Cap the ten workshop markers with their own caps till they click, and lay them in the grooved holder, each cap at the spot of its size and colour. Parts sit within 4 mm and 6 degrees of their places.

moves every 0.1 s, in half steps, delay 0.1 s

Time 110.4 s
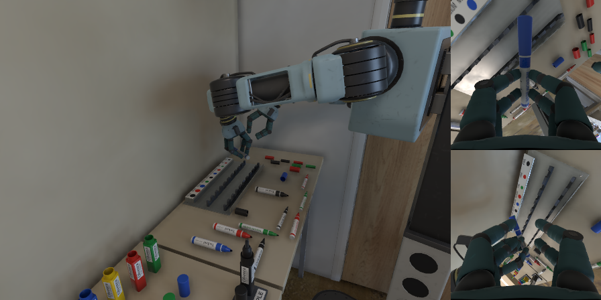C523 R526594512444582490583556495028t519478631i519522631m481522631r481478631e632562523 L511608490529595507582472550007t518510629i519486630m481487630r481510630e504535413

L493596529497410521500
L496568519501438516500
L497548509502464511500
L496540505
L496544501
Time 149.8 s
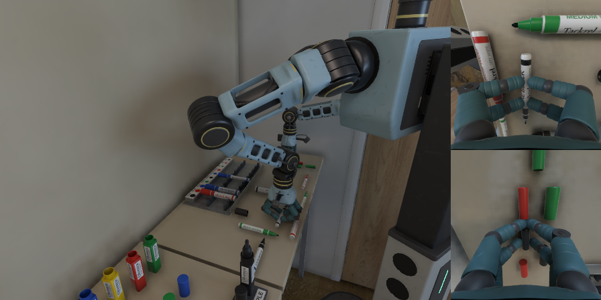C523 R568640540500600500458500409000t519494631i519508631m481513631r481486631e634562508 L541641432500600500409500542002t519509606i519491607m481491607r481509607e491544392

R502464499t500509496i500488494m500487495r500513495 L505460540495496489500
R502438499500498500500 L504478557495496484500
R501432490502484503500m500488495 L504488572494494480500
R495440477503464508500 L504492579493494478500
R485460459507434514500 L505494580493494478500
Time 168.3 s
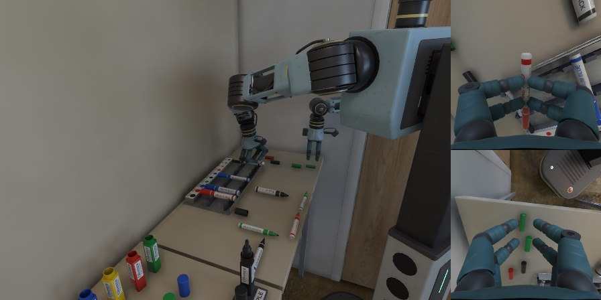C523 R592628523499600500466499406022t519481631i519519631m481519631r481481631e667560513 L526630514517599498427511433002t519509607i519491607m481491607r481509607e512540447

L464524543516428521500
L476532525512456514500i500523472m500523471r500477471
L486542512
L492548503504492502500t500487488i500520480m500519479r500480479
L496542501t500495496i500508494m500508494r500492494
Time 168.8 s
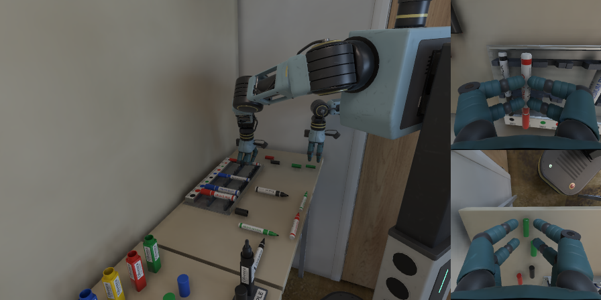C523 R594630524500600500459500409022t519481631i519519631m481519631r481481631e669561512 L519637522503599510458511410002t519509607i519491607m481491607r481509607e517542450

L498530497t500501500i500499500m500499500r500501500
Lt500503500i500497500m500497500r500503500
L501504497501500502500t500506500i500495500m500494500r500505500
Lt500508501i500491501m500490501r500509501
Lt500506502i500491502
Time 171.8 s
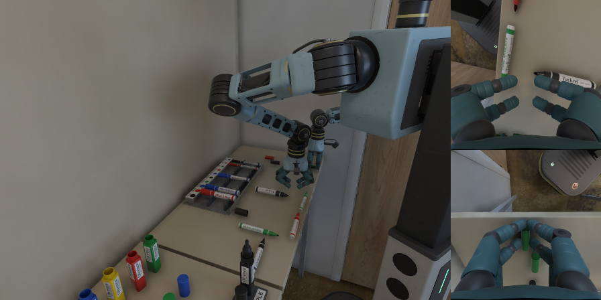C523 R594640524499600500459500409000t519494630i519507630m481512631r481487631e667564510 L560633463500600502403500524020t519518609i519481609m481482609r481518609e500540434

Rt500506497 L522506469497520499500
hold
hold
L502500499500500500500
Rt500501500i500498499m500495498r500505498
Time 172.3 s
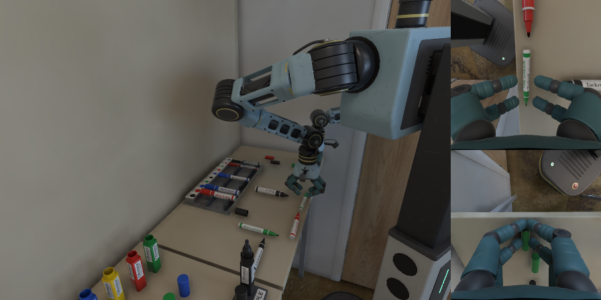C523 R594640524499600500459500409000t519495630i519506630m481511631r481487631e667564510 L565635456500600500409500541020t519518609i519481609m481482609r481518609e502542435

Rt500501500
Rt500501500i500498499r500505499
Rt500501500
Rt500502499i500495498m500492498r500508498 L500500500
Rt500506497i500491496m500488495r500512495
Rt500507497i500489495m500486495r500514495
Ri500489495m500486494 L500500500
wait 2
R502492499 L500508500
R502480499 L500518500
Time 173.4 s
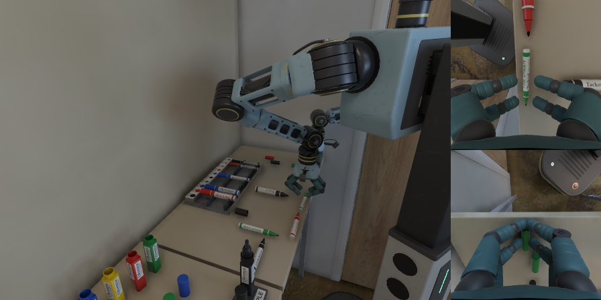C523 R594640524499600500459500409000t519495630i519506630m481511631r481487631e667564510 L565635456500600500409500541020t519518609i519481609m481482609r481518609e502542435

R502454499t500504498i500493497m500490496r500509496 L499540498
R499432498500498500500t500500499i500498499m500495498r500505498 L501554497t500495500i500505500m500505500r500495500
R491432497501490502500i500499499 L501554497
R479446497502478503500 L501542497i500505500m500505500r500495500
R466470496504462507500t500501500e481486515 L501524497t500495500i500505500m500505500r500495500
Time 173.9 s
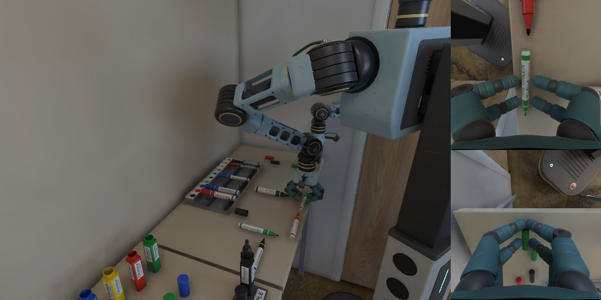C523 R594631524499600500460500408000t519493630i519507630m481512631r481487631e668561511 L565642456500600500409500541014t519515609i519484609m481485609r481515609e504547435

R455484496507448507500i500498499 Lt500495500i500505500m500505500r500495500
R446492495509440511500 Li500505500m500503500r500498500
R443496494509436511500 Lt500497498i500505496m500506496r500494496
R443496494512436511500i500497499 Lt500489490i500517484m500517484r500483484
R443496494512436511500t500502499 Lt500483482i500524472m500524471r500476472e498506494
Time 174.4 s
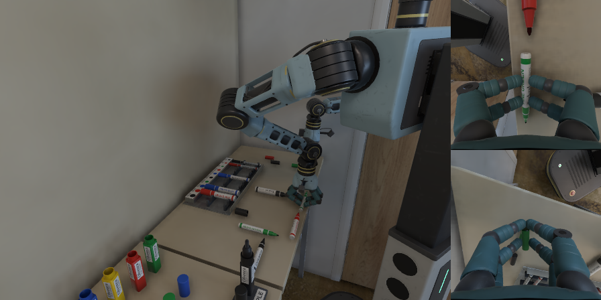C523 R585627523493600503493503400000t519493630i519507630m481512631r481487631e664560514 L565645456500600500409500541005t519511609i519489609m481489609r481511609e505548434

R443496494514436510500 L499492498t500483481i500524470m500525469r500476470
R442496492515436509500 L499478498t500484483i500523472m500524471r500476472e490500485
R442496492515436509500 L500454500
R443496494518436510500t500502500 L495434503
R443496494520436508500 L475432521499500496500t500484484
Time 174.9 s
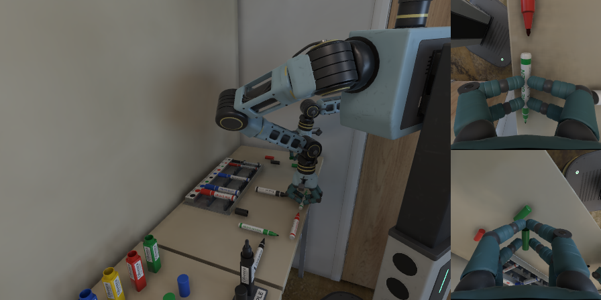C523 R573627522484598508537513408000t519494630i519507630m481512631r481487631e657559515 L565643456500600500409500541002t519509607i519491607m481491607r481509607e504548433

R442498492520438508500 L449444543496500491500
R441496491522438507500 L413464579492500484500
R439498483520438506500 L388480610488502479500e474452486
R436496472522442505500 L380486634488500474500e491468504
R438496464520448506500 L390488639491500475500e508486523
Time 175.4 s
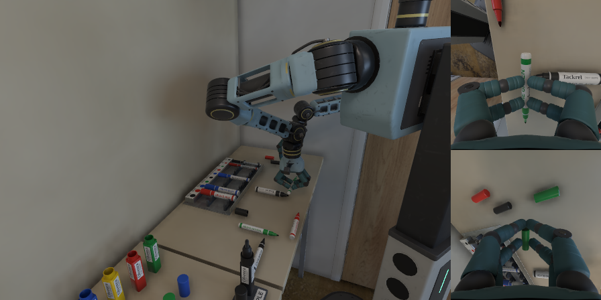C523 R561627521475596512572527436000t519494631i519507630m481512631r481487631e649557515 L554633466507600496409508541002t519509607i519491607m481491607r481509607e497539429

R451496465517460503500 L422490614494500480500
R466496474511474502500 L452492577
R485498484 L479496538
hold
R501498494501498502500 L501498502500500500500
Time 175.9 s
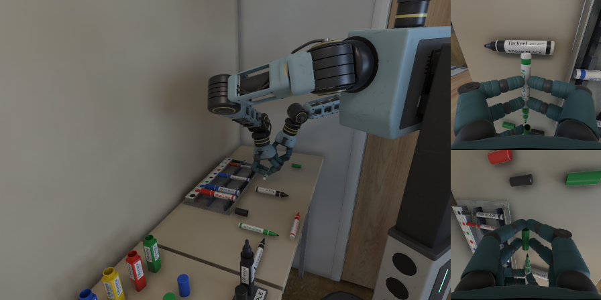C523 R551626516470594514585533460000t519494631i519507630m481512631r481487631e642557514 L538631487520598491411522541002t519509607i519491607m481491607r481509607e499538433

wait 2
R502500499 L502500499
hold
L502500499
R499498496 L503500501502500499500
R497498492 L505500504
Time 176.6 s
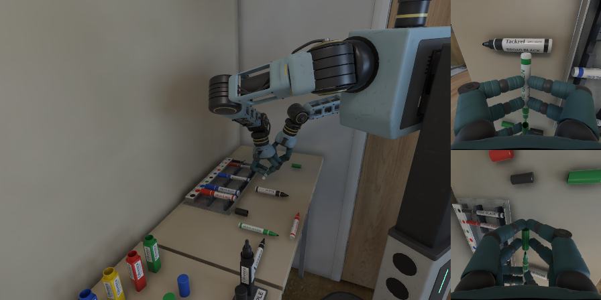C523 R551626515469594515586534461000t519494631i519507630m481512631r481487631e642557514 L538631488520598491411522541002t519509607i519491607m481491607r481509607e500538433

R494498487 L508500512
R493500483497500502500 L510498515
R491500479491498504500 L510498519
R492502481487494506500 L510498519
R495502484484494508500 L511498517
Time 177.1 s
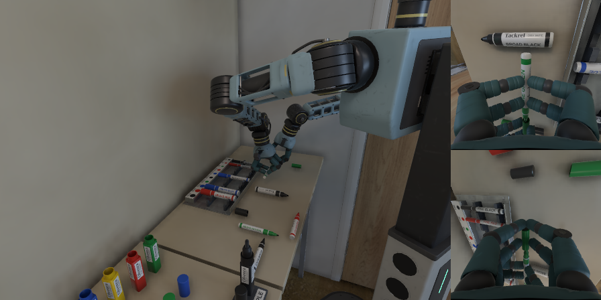C523 R549626513468594513585534461000t519494631i519507630m481512631r481487631e641558513 L539631490520597491411522541002t519509607i519491607m481491607r481509607e501539435

R495502484486494507500 L510498515
R493502483 L510498515
R492502481 L511498517
R491502479t500503498i500495498m500492497r500508497 L510498515
Rt499506497i500489495m500487495r500512495 L509496513
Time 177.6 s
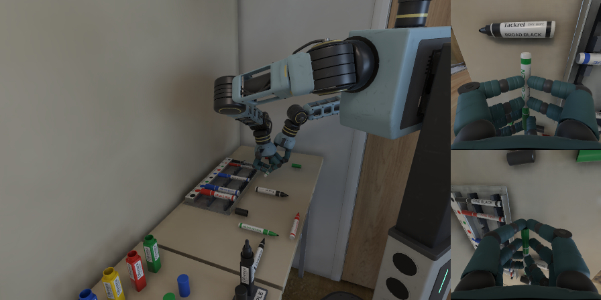C523 R548627511465594505585534460000t519494631i519508630m481512631r481487631e642558513 L540631493520598491411522541002t519509607i519491607m481491607r481509607e503539437

Rt498507496i500487494m500486494r500514494 L508496512
R495498484t498506497 L507496507
R497498492 L504496499
R502498499t498505498 L501494494
R504498507 L498494487
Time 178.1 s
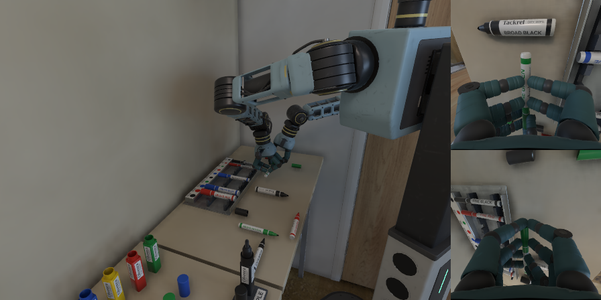C523 R548627510465594505585534460000t521496629i519508630m481510631r481487631e642559513 L540632494521598492411522540002t519509607i519491607m481491607r481509608e503540437

R507500510 L497496485
hold
Lt500484483r500476470
hold
hold
